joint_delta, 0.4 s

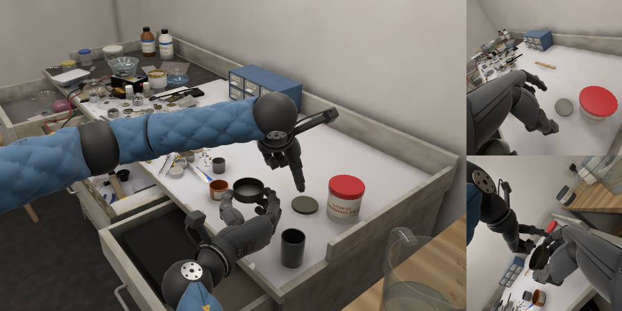R joints 53 -14 -73 74 -40 -58 172, 581 245 116, 54 84 0, 84 -53 -13, 47, tips 18 15 123, 27 84 125, 6 73 123, -15 74 121. L joints 83 30 -65 79 33 -98 109, 708 259 111, 27 -16 -95, -41 -91 3, 49, tips 17 -1 124, 28 -91 125, 6 -44 75, -13 -40 66. Torso joints 281. Camera 207 -216 567, 51 68 -52, 80 -60 -1

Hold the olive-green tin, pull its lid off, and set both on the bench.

R500500500500500500500485t503517497i499484498m500500500r500500500 L470605551773540383602501t500500500i500500500m500500500r500500500
